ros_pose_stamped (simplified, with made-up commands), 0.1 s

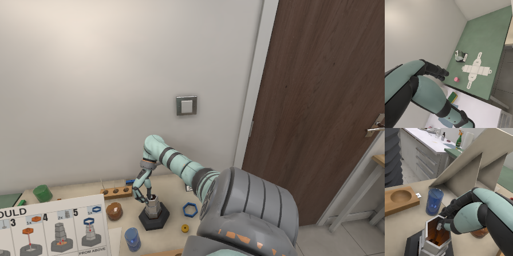R 352 -423 127, -41 22 -88, 49 87 -1, 0, tips 14 34 105, 21 44 106, 6 45 105. L 308 469 558, 0 0 -100, -100 0 0, 81, tips 13 10 103, 18 -89 104, 3 -90 105. Base. Head -67 33. Camera 32 -82 747, 31 -77 -56, -92 -39 1
right_pose: {position: {x: 0.3516, y: -0.4225, z: 0.1266}, orientation: {x: -0.244, y: -0.939, z: -0.058, w: 0.235}}
right_gripper: {position: 0.0000}
right_thumb: {thumb_x: 0.0138, thumb_y: 0.0340, thumb_z: 0.1049}
right_index: {index_x: 0.0213, index_y: 0.0438, index_z: 0.1056}
right_middle: {middle_x: 0.0062, middle_y: 0.0447, middle_z: 0.1053}
left_pose: {position: {x: 0.3076, y: 0.4685, z: 0.5582}, orientation: {x: -0.707, y: 0.708, z: 0.000, w: 0.000}}
left_gripper: {position: 0.0806}
left_thumb: {thumb_x: 0.0127, thumb_y: 0.0103, thumb_z: 0.1033}
left_index: {index_x: 0.0178, index_y: -0.0890, index_z: 0.1043}
left_middle: {middle_x: 0.0034, middle_y: -0.0895, middle_z: 0.1053}
base: {forward: 0.0000, left: 0.0000, turn_left: 0.000}
head: {pan: -1.174, tilt: 0.585}

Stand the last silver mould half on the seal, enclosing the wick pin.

right_pose: {position: {x: 0.3521, y: -0.4216, z: 0.1271}, orientation: {x: -0.250, y: -0.938, z: -0.053, w: 0.236}}
right_thumb: {thumb_x: 0.0152, thumb_y: 0.0530, thumb_z: 0.0969}
right_index: {index_x: 0.0180, index_y: 0.0348, index_z: 0.1018}
right_middle: {middle_x: 0.0050, middle_y: 0.0371, middle_z: 0.1010}
left_pose: {position: {x: 0.3076, y: 0.4685, z: 0.5582}, orientation: {x: -0.707, y: 0.708, z: -0.001, w: 0.000}}
head: {pan: -1.172, tilt: 0.584}
